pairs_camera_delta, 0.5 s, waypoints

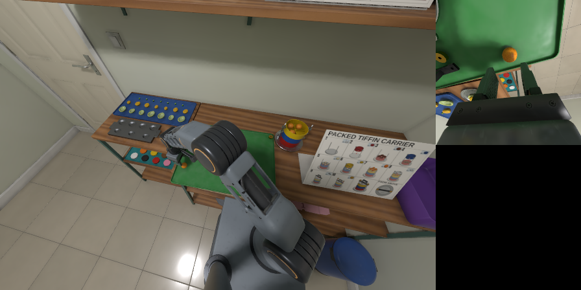R -194 73 758, 0 56 83, -33 78 -53, 44. Base. Head 14 55. Camera 744, 0 -57 -82

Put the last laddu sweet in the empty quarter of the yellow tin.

position x=-3 y=+17 z=+22 rotation rx=+0.0 ry=-0.2 rz=+0.0 | base forward=+0 left=+0 turn_left=+0.0
